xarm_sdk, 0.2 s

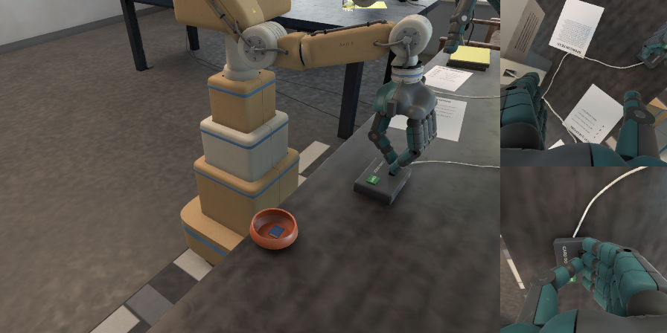R 615 -182 77, 14 -6 -99, 99 -2 14, 0, tips 0 -14 179, 43 8 183, 14 8 183, -14 8 183, -43 8 183. L 679 129 283, 37 -19 -91, -69 -71 -13, 156, tips 0 97 180, 43 -93 183, 14 -93 183, -14 -93 183, -43 -93 183. Camera 784 -920 557, -52 62 -59, 78 62 -4
right.set_servo_cartesian([614.7, -182.5, 77.2, 172.0, 3.3, 88.6])
right.set_gripper_position(0)
right.move_thumb(0.0, -13.7, 179.4)
right.move_index(42.7, 8.3, 183.0)
right.move_middle(14.2, 8.4, 183.0)
right.move_ring(-14.2, 8.4, 183.0)
right.move_little(-42.7, 8.3, 183.0)
left.set_servo_cartesian([679.2, 128.6, 282.8, -171.8, -23.0, -47.2])
left.set_gripper_position(850)
left.move_thumb(0.0, 96.6, 180.2)
left.move_index(42.7, -93.4, 183.4)
left.move_middle(14.2, -93.4, 183.4)
left.move_ring(-14.2, -93.4, 183.4)
left.move_little(-42.7, -93.4, 183.4)

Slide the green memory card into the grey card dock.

right.set_servo_cartesian([614.8, -184.3, 74.5, 172.1, 1.5, 88.5])
right.move_thumb(0.0, -2.9, 174.3)
right.move_index(42.7, 4.8, 181.9)
right.move_middle(14.2, 3.4, 181.0)
right.move_ring(-14.2, 3.4, 181.0)
right.move_little(-42.7, 4.8, 181.8)
left.set_servo_cartesian([679.3, 128.3, 282.8, -171.8, -23.0, -47.2])
